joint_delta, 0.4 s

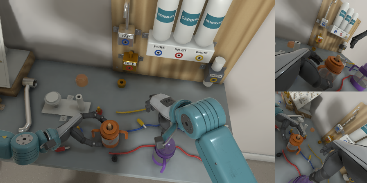R joints 59 50 -54 109 70 -67 1, 490 -181 169, 0 -1 -100, 67 74 -1, 76, tips 15 1 124, 21 92 126, 4 93 126. L joints 29 31 -75 110 -33 -44 148, 426 -23 61, 30 -85 -42, -94 -33 0, 68, tips 15 -4 124, 21 -88 126, 5 -88 126. Torso joints 366. Base. Camera 185 -211 731, 54 18 -82, 42 -90 8

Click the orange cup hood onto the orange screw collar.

R528489514357695459148499t500500500i500501500m500500500 L651610451630717448350495t500498500i500502500m500502500 B500500500
